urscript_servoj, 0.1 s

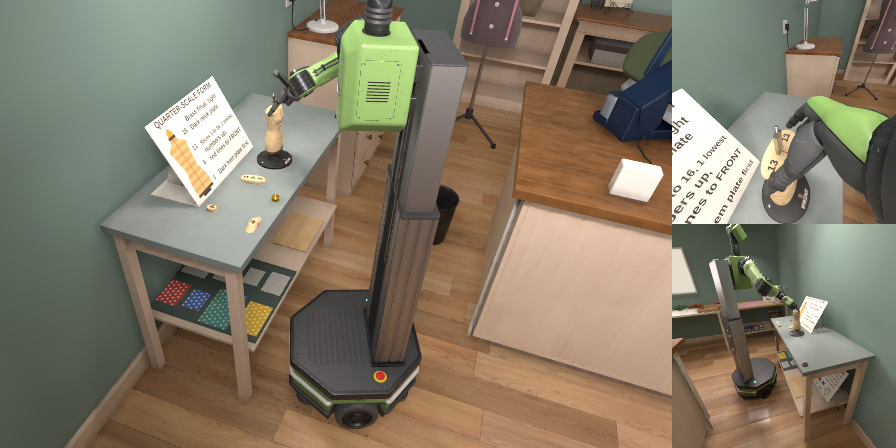R joints -37 64 141 -104 161, 307 -432 1004, 56 -18 -81, -30 -95 0, 65, tips 14 -8 124, 14 99 125, 7 45 62, -10 43 56. Torso joints 799. Base. Camera 254 1187 1811, -9 -76 -64, -100 7 6
servoj([-0.6501, 1.1147, 2.4599, -1.8145, 2.8139])
rq_move(83)
set_thumb([0.014, -0.008, 0.124])
set_index([0.014, 0.099, 0.125])
set_middle([0.007, 0.045, 0.062])
set_ring([-0.010, 0.043, 0.056])
set_torso([0.799])
set_base([0.000, 0.000, 0.0000])

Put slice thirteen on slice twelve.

servoj([-0.6113, 1.0952, 2.5025, -1.9348, 2.7622])
rq_move(67)
set_thumb([0.015, -0.013, 0.123])
set_index([0.015, 0.105, 0.124])
set_middle([0.007, 0.044, 0.067])
set_ring([-0.010, 0.041, 0.060])
set_base([0.000, 0.000, -0.0005])
